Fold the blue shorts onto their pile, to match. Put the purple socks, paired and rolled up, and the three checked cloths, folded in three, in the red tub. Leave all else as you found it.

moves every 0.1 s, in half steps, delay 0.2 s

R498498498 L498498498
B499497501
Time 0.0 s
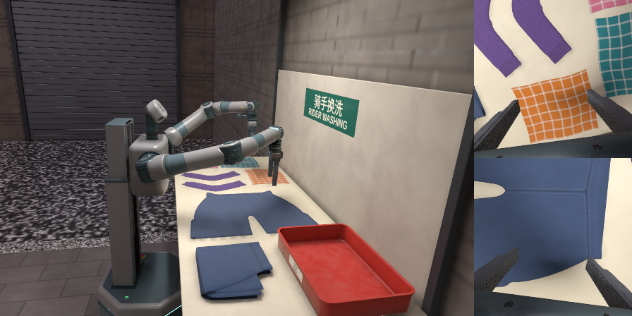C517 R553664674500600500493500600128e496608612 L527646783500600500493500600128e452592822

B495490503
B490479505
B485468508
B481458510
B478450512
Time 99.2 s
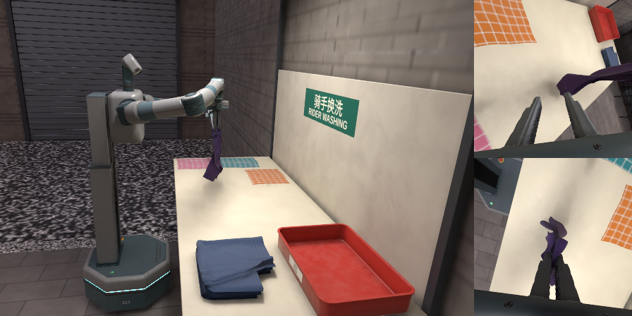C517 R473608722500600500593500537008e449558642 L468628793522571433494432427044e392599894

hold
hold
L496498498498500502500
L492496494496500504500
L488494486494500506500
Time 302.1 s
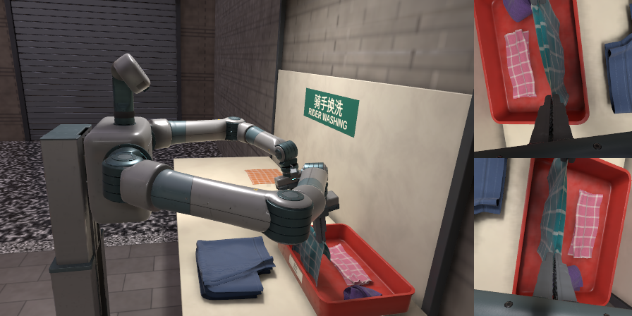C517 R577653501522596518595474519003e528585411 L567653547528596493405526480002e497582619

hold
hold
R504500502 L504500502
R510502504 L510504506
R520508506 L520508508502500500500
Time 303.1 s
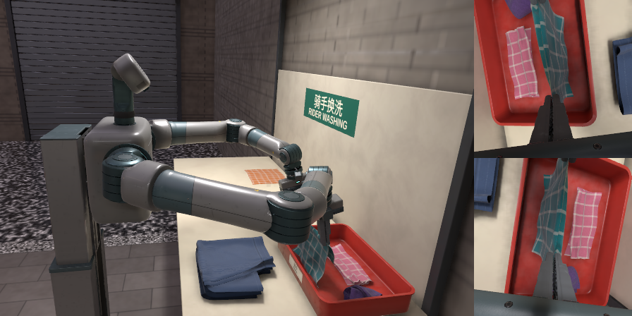C517 R583656502522596517594474520003e529587414 L573656548527596494405525480002e498584616

R534520508 L534522510
R536522510 L536522510
R536522508 L536522510
R536524508 L536522510
R536524508 L536524510
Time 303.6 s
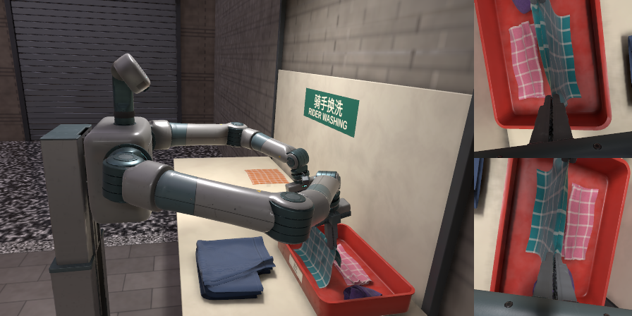C517 R590661504522596517594474521003e530590419 L580661550527596494405525480002e500587612

R536524508 L536526510
R536526508 L534526510
R534526508 L532526510
R530528506 L530528510
R528528506 L528530508
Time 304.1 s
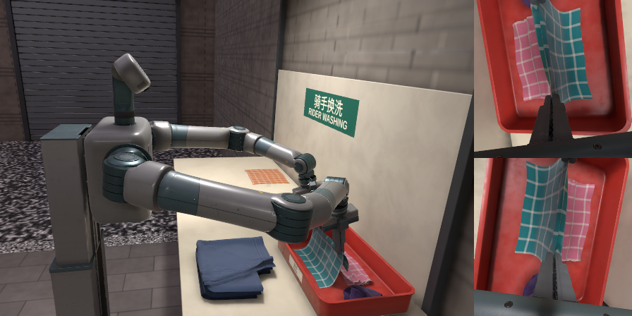C517 R598667505522596517594474521003e531593425 L589667551527596494405525480002e502591607

R524530506 L524530506
R522532504 L520530506
R516532504 L514532506
R510534502 L510536504
R506536502 L506538504
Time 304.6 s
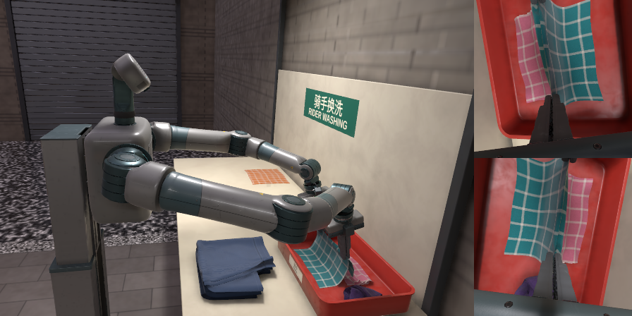C517 R603673506522596517594474521003e532596430 L593673552527596494405525480002e503595602

R502538500 L502538502
R498536500 L498536502
R494536498 L492536500
R488534498 L488534500
R484532496 L482532498
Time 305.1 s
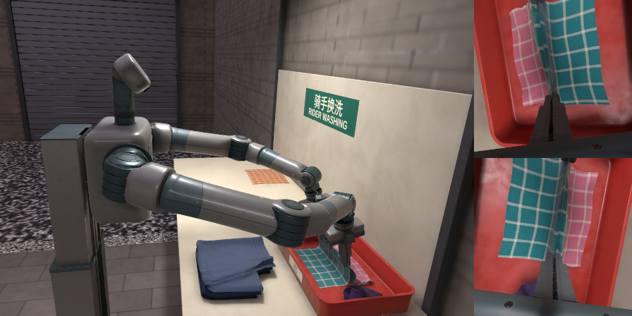C517 R604681506523596517594474521003e532601432 L594681553527596494405526480002e503599600

R478530494 L478530498
R474530494 L472530496
R468530492e496512490 L468528496
R464528492 L464528494
R458526490 L458526494
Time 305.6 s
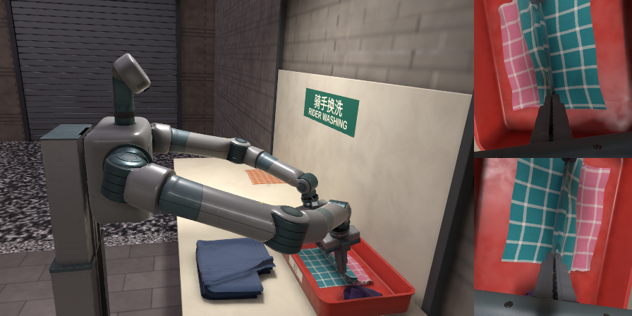C517 R600687506523596517594474520003e531604430 L590687552528596494405526480002e502603602

R454524490 L454524492
R454520490 L452520492
R456516490 L456516492
R464512490 L462512494
R472508492 L470508496
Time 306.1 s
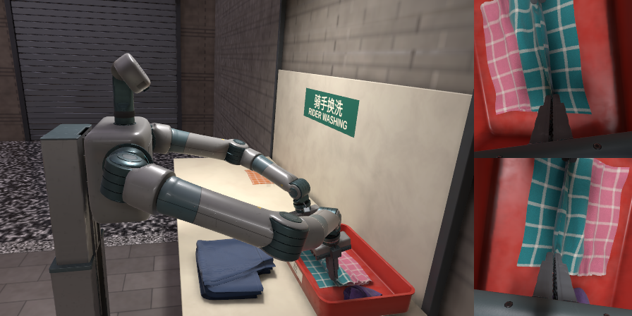C517 R592692504523596517594474520003e529605424 L582692550528596494406526480002e499605607

R482504494
hold
hold
hold
hold
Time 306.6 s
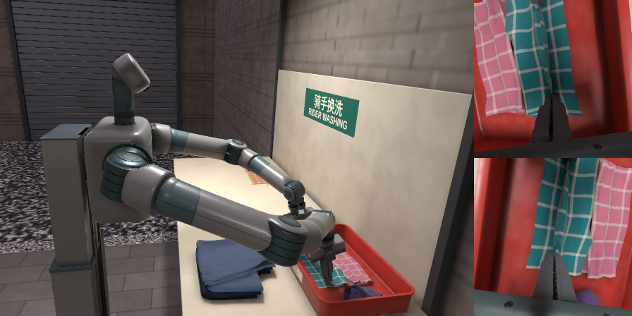C517 R588694503523596517594474521003e528606422 L579694549528596494405526480002e498606609

hold
R496496500 L496498500
R494496498 L494498500
R490498498 L490498500500500498500
R488498498 L486498498
R486498498500502498500 L484500498
R486498498 L484500498
R486498496 L484500498
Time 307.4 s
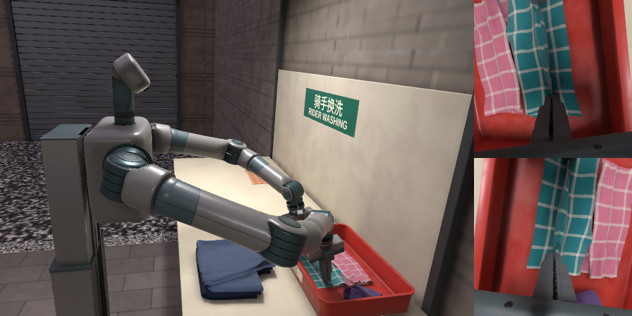C517 R587694503523596517594473520003e528606421 L577694549528596494406527480003e498606610

R486498496 L484498496
R486498498 L486498498500500498500
R486498498500500498500 L486500498
hold
R492498498 L490500500
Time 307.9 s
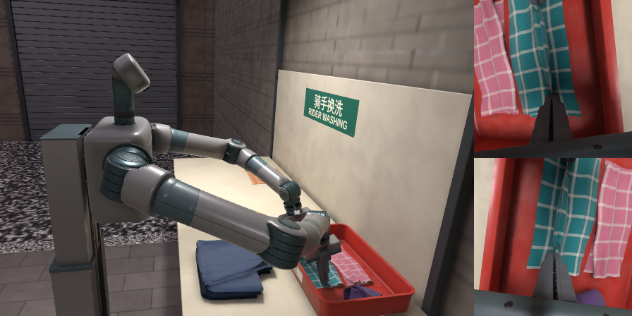C517 R584694502524596517594473520003e527606419 L575694548529595493406528480003e497606611

R494498500
hold
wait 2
R498490500 L498490500
R500480500 L500480500
R502464500 L504464500
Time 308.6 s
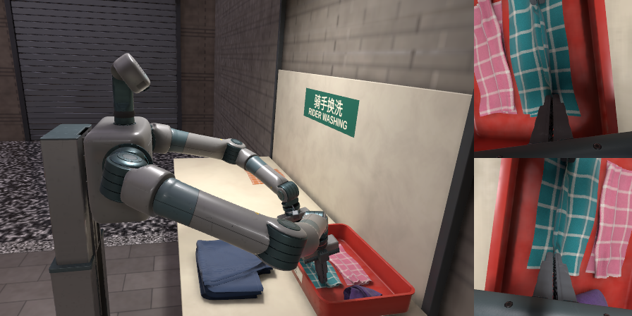C517 R584694502524595517594472520003e527606419 L574694548529595493406528480003e497606612

R504452502 L506452502502500500500
R506446502 L506444502e510466496
R506444502 L506442502e510464496
R508442502 L508442502
R508442502 L508442502
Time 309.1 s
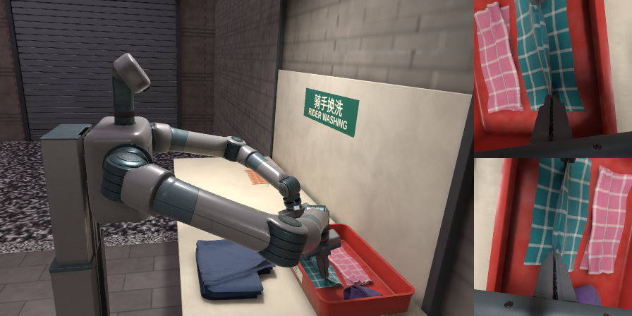C517 R585686503524595517594472520003e528602418 L575686548529595494406528481002e498601612

R508442502 L508442504
R508442502 L508440502
R506440502 L506442502
R504442502 L504440502
R500440502 L500442502
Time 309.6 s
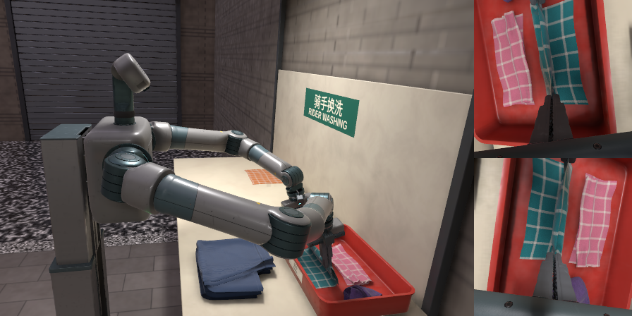C517 R587675503524595517594472520003e529597418 L577674549529595494406528481002e499594613

R498442500 L498442500
R494442500 L494442500
R492442500 L490442498
R490446498 L490446500
R490452500 L490452500
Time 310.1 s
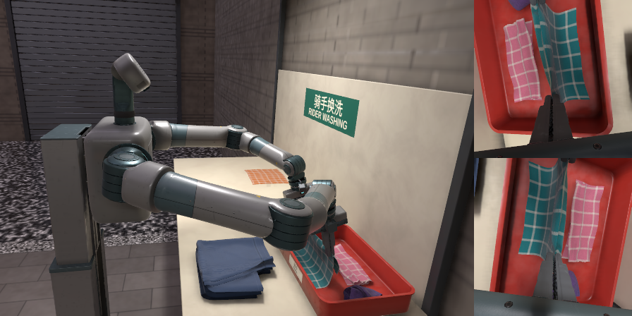C517 R587664503524595517594472520003e529591417 L577664549529595494406528481002e499588614

R490462500 L490464500
R490472500 L492472500
L494482500
hold
hold
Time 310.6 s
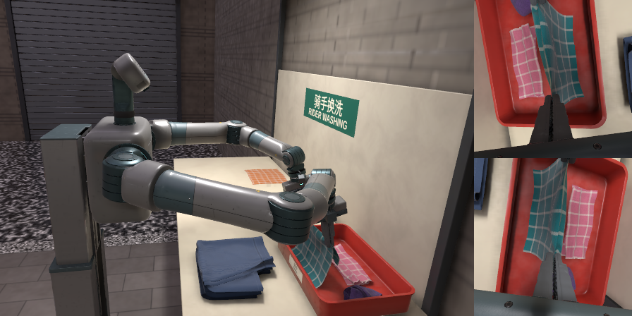C517 R585657503524595517594472520003e529587416 L576657548529595494406528480002e499584615

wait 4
R498498502 L498498502
hold
hold
hold
R500498502
R506498502 L504500502
R512498504500500502500 L510500504498498502500
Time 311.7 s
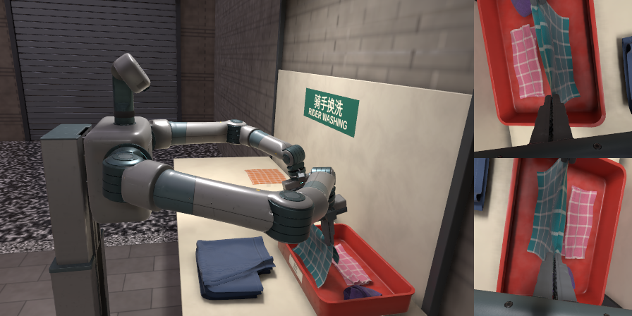C517 R586656503524595517594472520003e529587416 L576656549529595494406528481002e499584615

R520502506 L520502506
R528504506500500504500 L528504510
R530512506 L530512510498500502500
R530518506 L528520508
R526528506498500500500 L526528508500500502500
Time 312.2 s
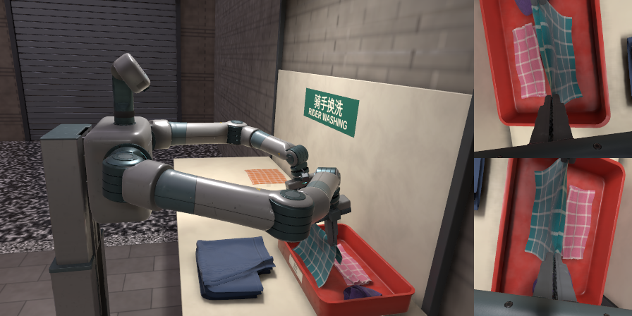C517 R590658504522596517595475520003e530588419 L581658550528596493406526480002e500585613

R524534506498500500500 L524532506
R524536506 L524536508500500502500
R524538506500500502500 L522538506
R524536506 L524536506
R524534506 L524534506500500500500
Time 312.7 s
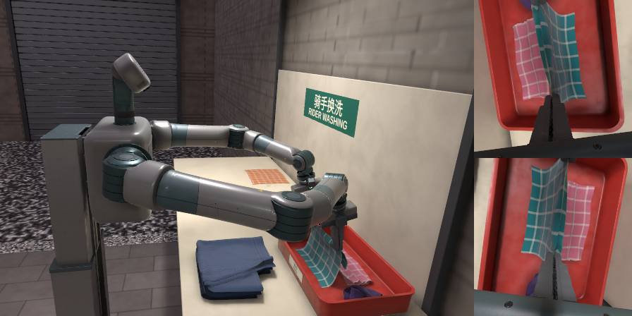C517 R595664505521596517595476520003e531591424 L586664551526596493405524480002e501589609

R524532506 L524532508500500502500
R524532506498500500500 L524532506
R522528504 L522528506
R520524504 L518526506
R514518504500500500500 L514520506500500500500
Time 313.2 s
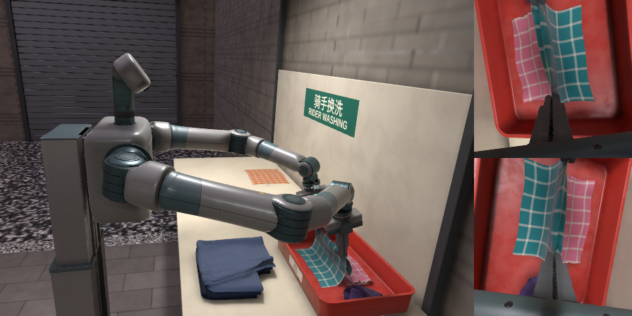C517 R601671506520597516595477520003e532595430 L591671552525597493405523480002e503593603

R510514502 L510514504
hold
hold
L498498502
hold
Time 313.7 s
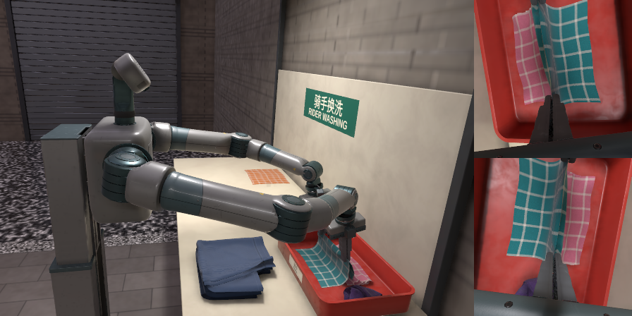C517 R603674507520597517595477520003e532597432 L593674552525597493405523480002e504595600

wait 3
R494500500 L492500500
R488504498 L486504498
R480510496 L478510496
R472516494500500502500 L472516494
R468520492 L470518494
R468520492e496506486 L468520494
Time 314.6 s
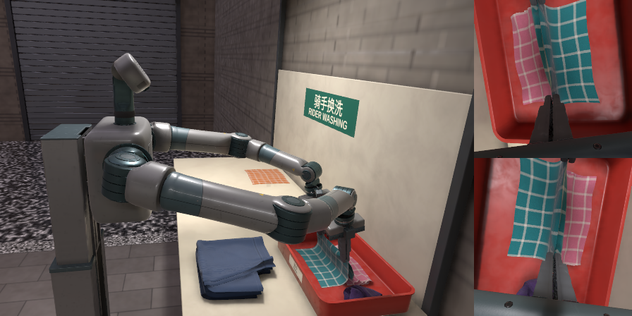C517 R601675506520597517595477520003e532598431 L592675552525597493405523480002e503596602

R468522492 L468522494
R468522494 L468522494
R468522494 L466524494
R468524492 L468524494
R468524492 L468524494
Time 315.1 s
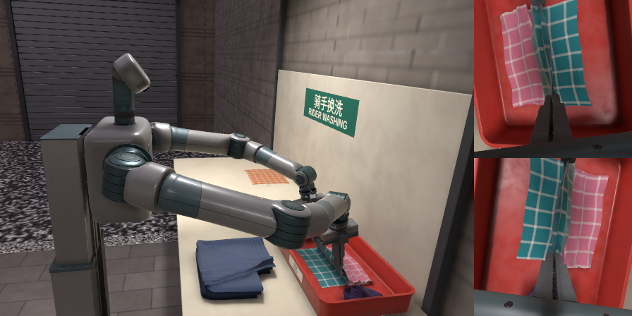C517 R595680505519597517595478520003e531599427 L585680551525597493405523480002e501598606

R468524494 L468522494
R468522494 L468524494
R470522494 L468524494
R470524494 L470526496
R472526494 L474526496
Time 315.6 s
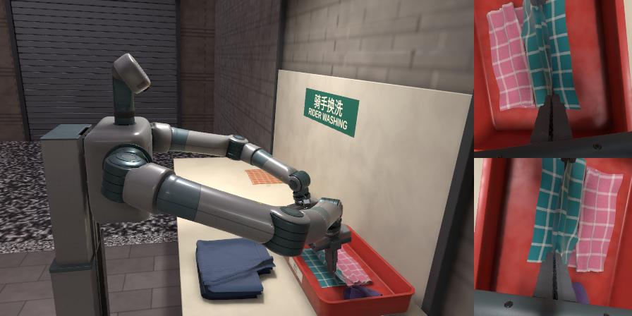C517 R590685504519597517595478520003e530602423 L580685549525597493405523480002e499601609

R478526496 L478526496
R484524496 L484524498
R488520498 L488520498
R492514498 L490514500
R494508500 L494508500
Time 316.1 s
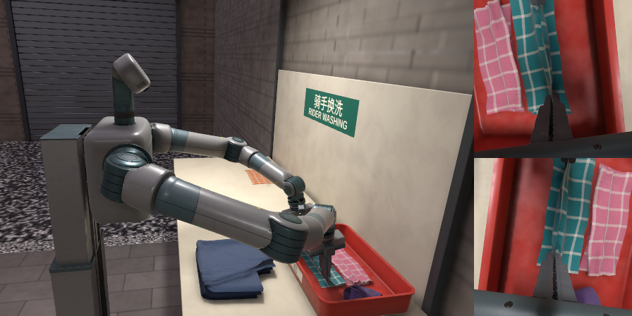C517 R586690503519597517595478520003e528604421 L576690549525597493405523480002e498604610

hold
hold
hold
R496498500498502500510 L496498500500500500504
R494498500498502500507 L494498500500500500507
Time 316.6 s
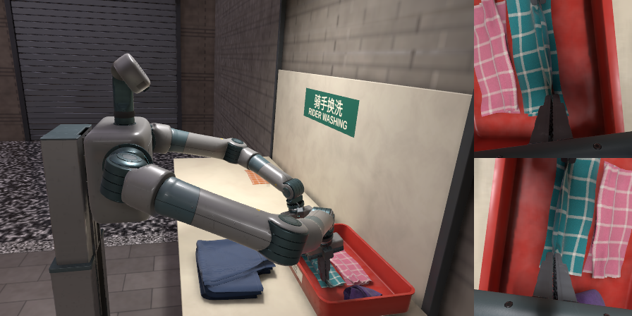C517 R585692503519597517595478520003e528605421 L575692549525597493405523480002e498605610

R492498500500500498500 L492498498
R492498500500500498505 L490498498500500500506
R490498498 L488496498
R490498498500500498508 L488496498502500498504
R490498498 L490496498e502496498
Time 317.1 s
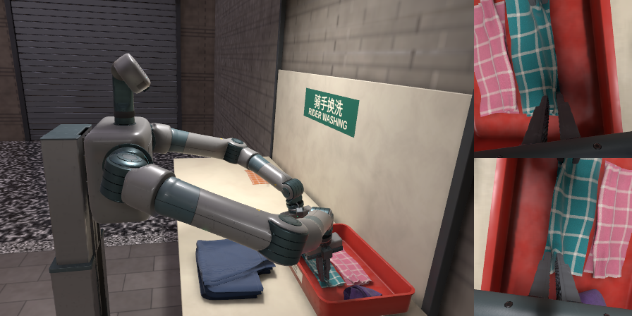C517 R584692503520597516595477520015e528605421 L574692548524597493405523480015e498605610

R490498498500500498500 L490498500e500498500
R492496498500500498500 Le500496500
L494498500
L496498500
R496498500500500498503 L496498500500500500503
